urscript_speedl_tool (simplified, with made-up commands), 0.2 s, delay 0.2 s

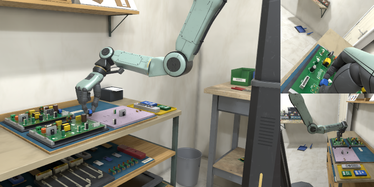R -220 317 1137, -3 100 -4, -67 -5 -74, 8, tips 19 37 148, 22 73 150, 8 54 76, -13 52 67. Base. Camera 418, 0 21 98, 100 -1 0

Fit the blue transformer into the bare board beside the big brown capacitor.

speedl(in_tool([0.002, -0.004, 0.083, 0.00, 0.00, 0.00]), a=5)
rq_move(255)
set_thumb([0.000, 0.000, 0.000])
set_index([0.000, 0.000, 0.000])
set_middle([0.000, 0.000, 0.000])
set_ring([0.000, 0.000, 0.000])
set_base([0.000, 0.000, 0.00])
